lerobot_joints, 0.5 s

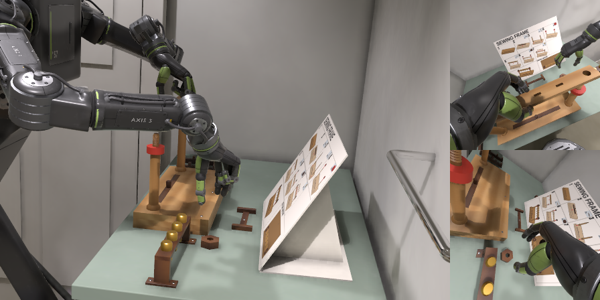R joints 57 48 -64 80 94 -58 -45, 535 -224 123, 1 1 -100, 43 90 1, 60, tips 15 10 124, 24 85 126, 7 84 125, -10 40 66, -22 39 60. L joints 63 36 -66 137 42 -92 93, 386 27 266, -1 -36 -93, -100 1 1, 31, tips 15 -26 123, 23 -71 125, 6 -71 124, -10 -43 56, -22 -42 51. Torso joints 462. Base. Camera 694 -1436 547, -11 96 -25, 99 13 7
{"right_j1.pos": 56.8, "right_j2.pos": 48.2, "right_j3.pos": -63.8, "right_j4.pos": 80.2, "right_j5.pos": 94.3, "right_j6.pos": -57.8, "right_j7.pos": -45.4, "right_grip.pos": 62, "right_thumb_x.pos": 14.9, "right_thumb_y.pos": 9.7, "right_thumb_z.pos": 124.3, "right_index_x.pos": 24.1, "right_index_y.pos": 84.7, "right_index_z.pos": 125.7, "right_middle_x.pos": 6.7, "right_middle_y.pos": 84.0, "right_middle_z.pos": 124.9, "right_ring_x.pos": -10.3, "right_ring_y.pos": 40.2, "right_ring_z.pos": 66.5, "right_little_x.pos": -21.7, "right_little_y.pos": 39.5, "right_little_z.pos": 59.6, "left_j1.pos": 63.2, "left_j2.pos": 35.7, "left_j3.pos": -66.2, "left_j4.pos": 136.7, "left_j5.pos": 41.7, "left_j6.pos": -91.7, "left_j7.pos": 93.5, "left_grip.pos": 32, "left_thumb_x.pos": 14.9, "left_thumb_y.pos": -25.6, "left_thumb_z.pos": 123.5, "left_index_x.pos": 23.1, "left_index_y.pos": -71.3, "left_index_z.pos": 124.6, "left_middle_x.pos": 5.6, "left_middle_y.pos": -71.4, "left_middle_z.pos": 124.2, "left_ring_x.pos": -10.4, "left_ring_y.pos": -42.7, "left_ring_z.pos": 56.1, "left_little_x.pos": -21.9, "left_little_y.pos": -41.7, "left_little_z.pos": 51.2, "t1.pos": 461.5, "forward.pos": 0.0, "left.pos": 0.0, "turn_left.pos": 0.0}

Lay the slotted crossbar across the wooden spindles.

{"right_j1.pos": 56.8, "right_j2.pos": 48.2, "right_j3.pos": -63.8, "right_j4.pos": 80.4, "right_j5.pos": 94.2, "right_j6.pos": -57.8, "right_j7.pos": -45.2, "right_grip.pos": 62, "right_thumb_x.pos": 14.7, "right_thumb_y.pos": 9.9, "right_thumb_z.pos": 124.3, "right_index_x.pos": 24.1, "right_index_y.pos": 84.9, "right_index_z.pos": 125.7, "right_middle_x.pos": 6.6, "right_middle_y.pos": 83.7, "right_middle_z.pos": 124.9, "right_ring_x.pos": -10.3, "right_ring_y.pos": 40.1, "right_ring_z.pos": 66.4, "right_little_x.pos": -21.1, "right_little_y.pos": 39.6, "right_little_z.pos": 58.9, "left_j1.pos": 62.5, "left_j2.pos": 36.1, "left_j3.pos": -66.5, "left_j4.pos": 137.3, "left_j5.pos": 40.9, "left_j6.pos": -91.5, "left_j7.pos": 93.6, "left_grip.pos": 17, "left_thumb_x.pos": 16.6, "left_thumb_y.pos": -43.4, "left_thumb_z.pos": 118.1, "left_index_x.pos": 22.2, "left_index_y.pos": -61.1, "left_index_z.pos": 122.4, "left_middle_x.pos": 5.5, "left_middle_y.pos": -62.4, "left_middle_z.pos": 121.9, "left_ring_x.pos": -10.2, "left_ring_y.pos": -42.6, "left_ring_z.pos": 56.1, "left_little_x.pos": -21.2, "left_little_y.pos": -40.9, "left_little_z.pos": 52.1, "t1.pos": 461.5, "forward.pos": 0.0, "left.pos": 0.1, "turn_left.pos": 0.0}
